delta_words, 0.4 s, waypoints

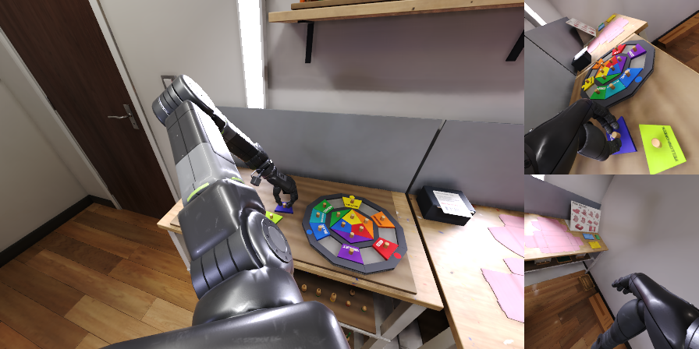R 366 30 -411, 0 100 0, 98 0 19, 96, tips 15 -12 123, 21 106 124, 4 106 125, -13 107 122, -28 104 102. L 59 539 544, 0 100 0, -99 0 16, 14, tips 15 -32 125, 24 -61 126, 6 -61 126, -10 -40 66, -22 -39 59. Base. Head 79 36. Camera 583, -3 59 81, 100 5 0

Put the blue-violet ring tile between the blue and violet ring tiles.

R right 0 L down 2 close 14t500494500i500510500m500508500r500500500l500500500 B500500500
